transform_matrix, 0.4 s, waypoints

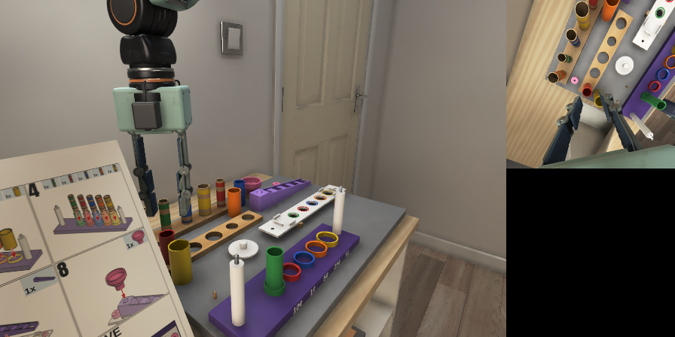R 584 193 147, -1 0 -100, -73 -69 1, 41. Base. Camera 193 414 345, 64 -70 -32, -74 -67 -1
matrix: 0.687 -0.726 -0.012 0.584 -0.726 -0.687 -0.002 0.193 -0.007 0.010 -1.000 0.147; gripper: 0.041
base: 0.000 0.000 0.000

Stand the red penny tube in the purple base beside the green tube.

matrix: 0.716 -0.698 0.002 0.593 -0.698 -0.716 0.002 0.195 0.000 -0.003 -1.000 0.121
